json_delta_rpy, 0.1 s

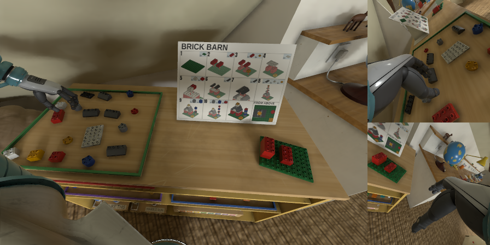R 455 -355 199, 0 0 -100, 100 0 0, 96, tips 15 -12 123, 21 106 124, 4 106 125. L 324 655 79, 0 -1 -100, -75 66 -1, 44, tips 15 -17 124, 21 -76 126, 4 -77 125. Base. Head 32 49. Camera 229 41 457, 56 35 -75, 53 -85 0

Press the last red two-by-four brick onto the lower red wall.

{"left": {"position": {"x": -5.4, "y": 15.1, "z": -3.4}}}
